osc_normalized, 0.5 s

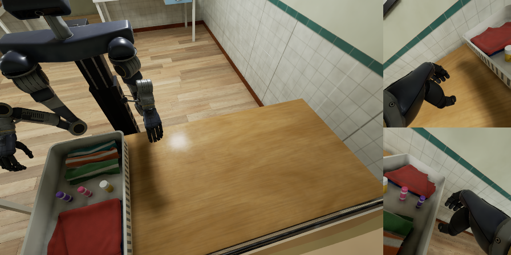R 360 -312 1032, 25 9 -97, 97 -8 24, 50, tips 15 14 124, 21 79 125, 4 79 125, -12 79 122, -28 81 109. L 363 251 1032, 16 -7 -98, -98 -7 -16, 50, tips 15 -14 124, 22 -80 126, 4 -79 126, -13 -80 122, -28 -82 109. Base. Camera 872 332 1733, -58 14 -80, 25 97 -1

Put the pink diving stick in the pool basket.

[0.000, 0.003, 0.000, 0.000, 0.000, 0.000, -0.04, 0.000, 0.000, 0.000, 0.000, 0.000, 0.000, 0.000, 0.000, 0.000, 0.000, 0.000, 0.000, 0.000, 0.000, 0.000, -0.085, 0.280, -0.002, -0.015, -0.016, 0.021, -0.04, 0.000, 0.000, 0.000, 0.000, 0.000, 0.000, 0.000, 0.000, 0.000, 0.000, 0.000, 0.000, 0.000, 0.000, 0.000, 0.000, 0.000, 0.000]
